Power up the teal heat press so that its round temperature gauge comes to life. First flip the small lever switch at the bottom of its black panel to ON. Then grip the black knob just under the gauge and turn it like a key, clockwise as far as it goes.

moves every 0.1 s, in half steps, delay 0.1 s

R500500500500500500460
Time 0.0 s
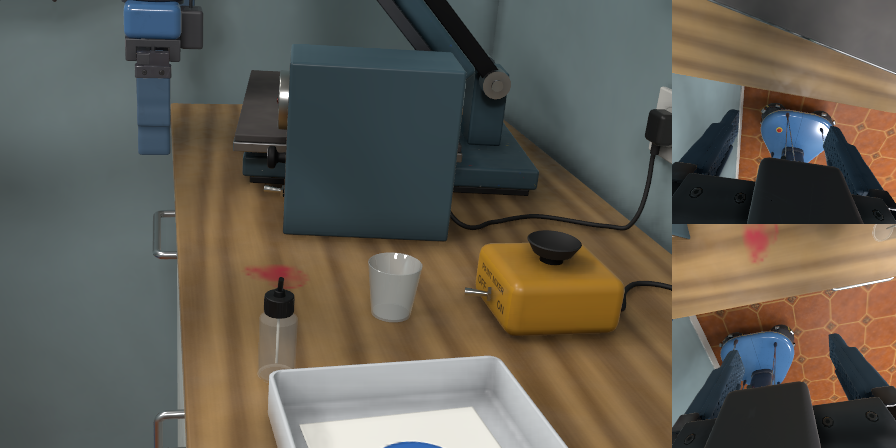C522 R461568469500600500518500402094e385534467 L449568592500600500518500402094e372530580

R501502508500500496460
R505508522501502490460
R509516543502504480500
R513520563504504469460 L498498500
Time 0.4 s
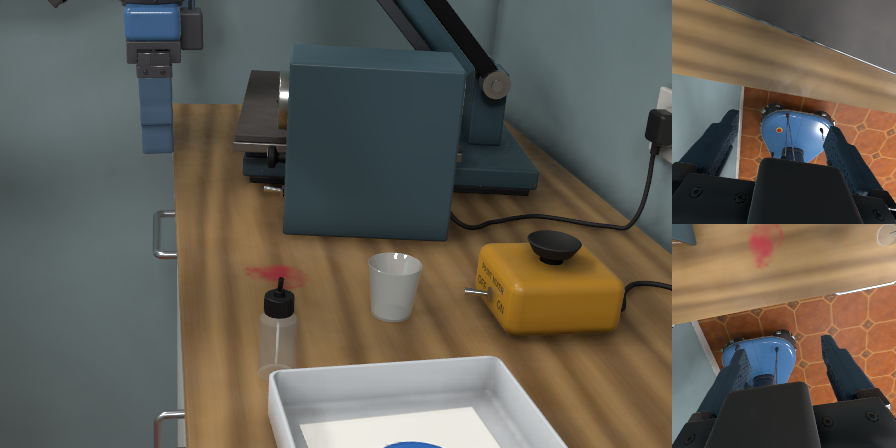C522 R463570474508600500516499401064e382536469 L449568592500600500518500402094e372530580

R515524575504504465460
R517526579504506463460
R519528578505506461465
R519528576505506461500
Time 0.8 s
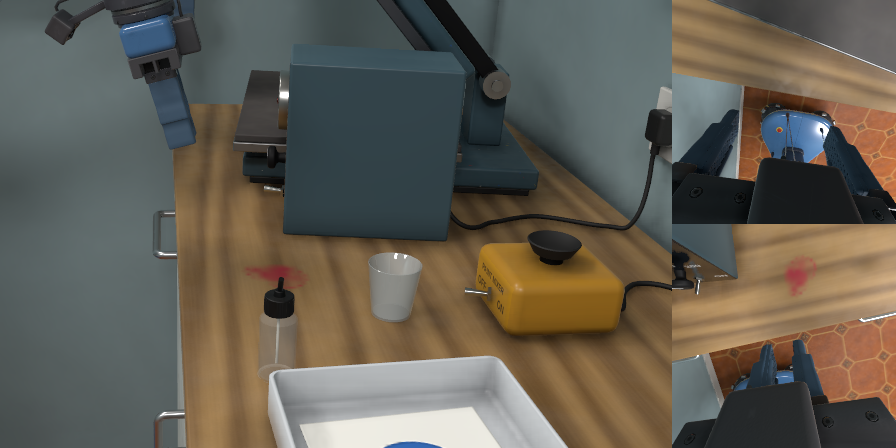C522 R467576491535594502512498401006e370541473 L449568592500600500518500402094e372530580

R519528576505506461500
R519528576503506461500
R519528576503506461500
R519526578505506461500
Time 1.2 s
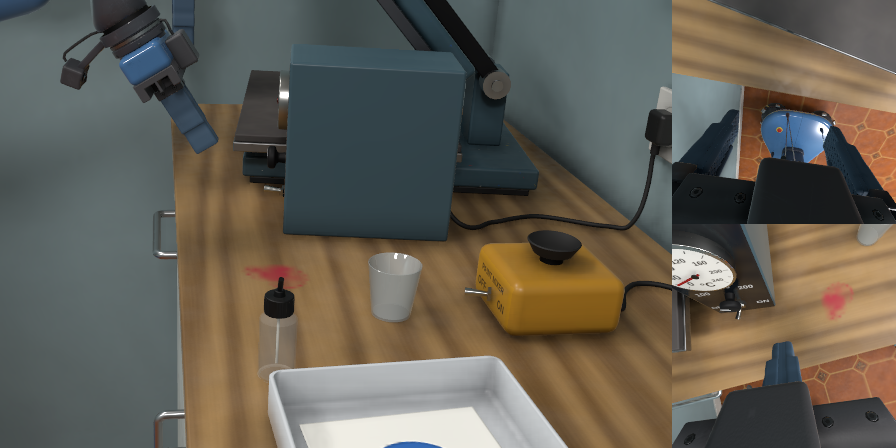C522 R471582507560580502507498400000e362544476 L449568592500600500518500402094e372530580

R517526575505506461500
R516526571504506463500
R513520561503502471500
R507512545504500479500
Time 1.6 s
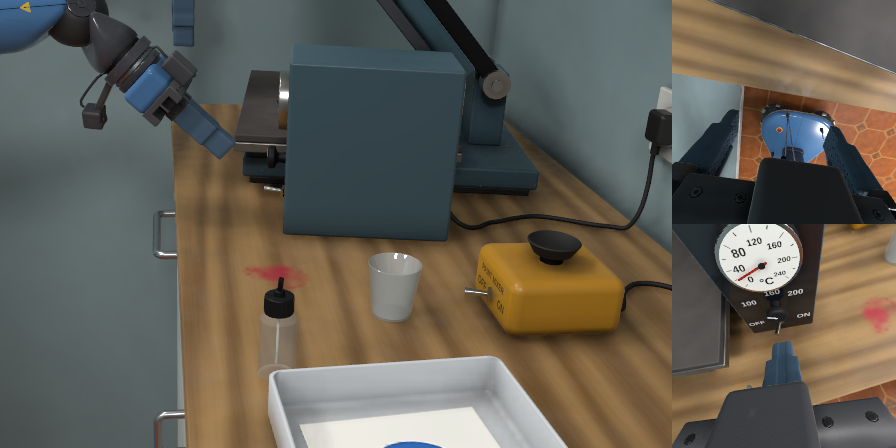C522 R475588523579562502503499400000e361543480 L449568592500600500518500402094e372530580

R503508524503500488500
hold
hold
hold
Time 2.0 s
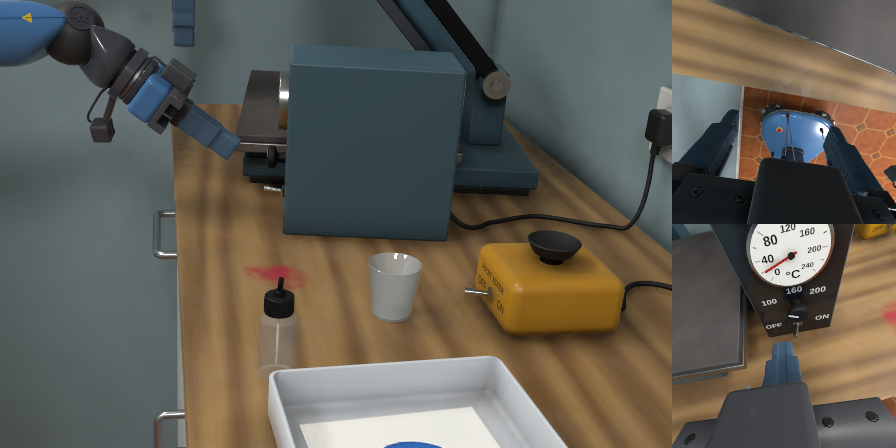C522 R475589526582557502503500400000e361543481 L449568592500600500518500402094e372530580

R500500500
R504504504
R523524511
R542542517500498500500
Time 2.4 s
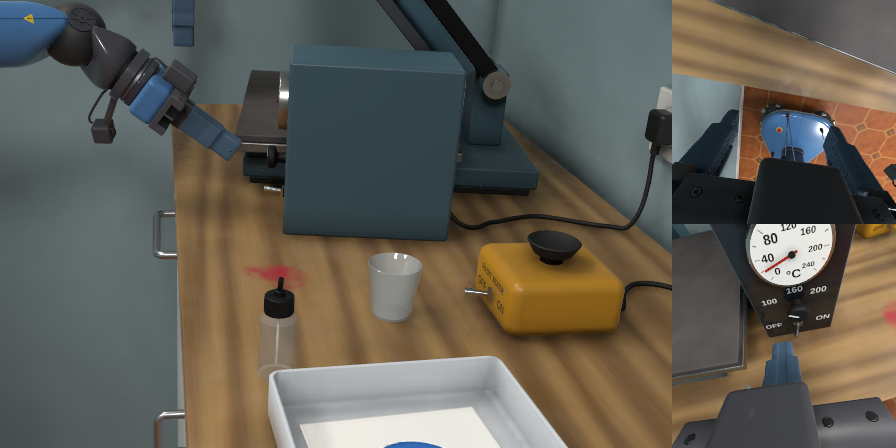C522 R477591527582557502503500400000e363542483 L448568592500600500518500402094e372530580

R546544513
R541534503
R530522496
R519514490
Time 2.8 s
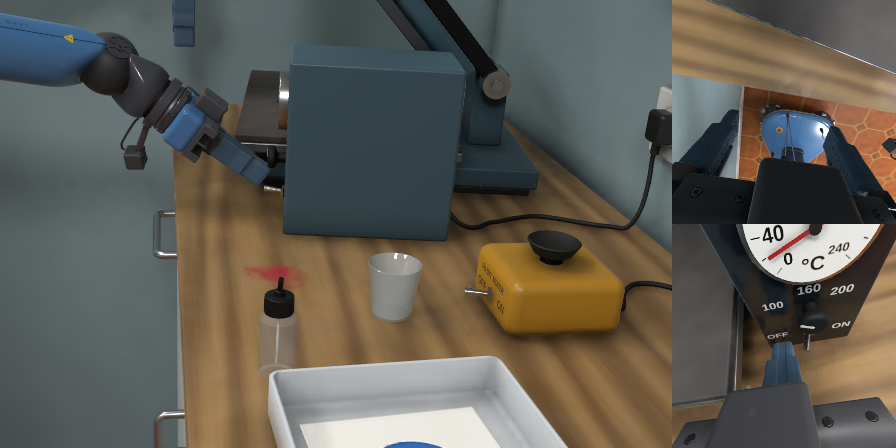C522 R486599528582557503503500400000e374537488 L449568592500600500518500402094e372530580

R510506481
R503500473
R501500474
R501498476
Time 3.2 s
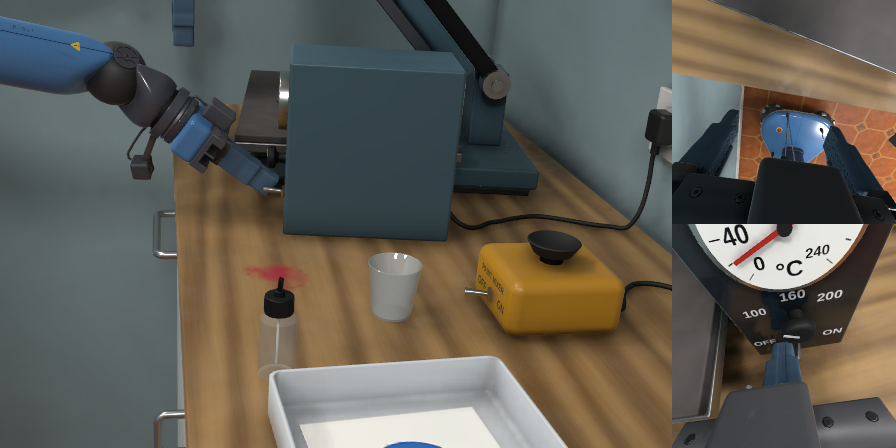C522 R487600524582557503504500400000e374537487 L448568592500600500518500402094e372530580

R498498484
R493496493504500498500
R483490496509498495500
R475482497517494492540 L498498498
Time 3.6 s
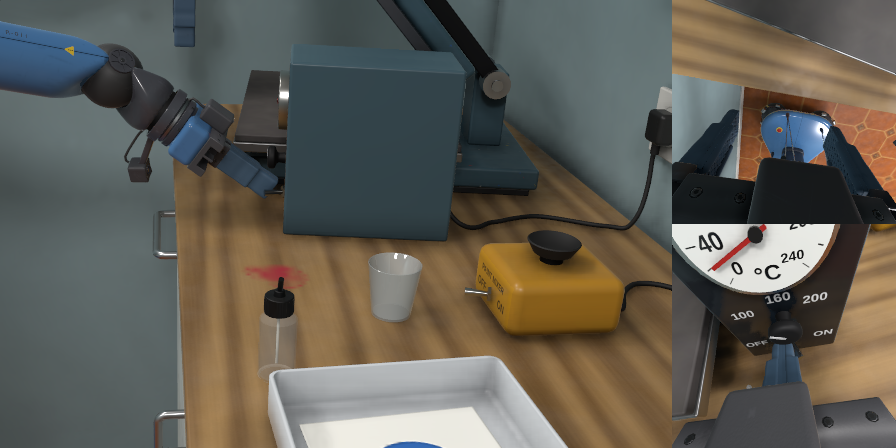C522 R487599522583556505505503400000e372539484 L449568593500600500518500402094e372530580

R474476499527492491540
R478476501531492490540
R486478502533492490540 L500500500
R492482501533494490531
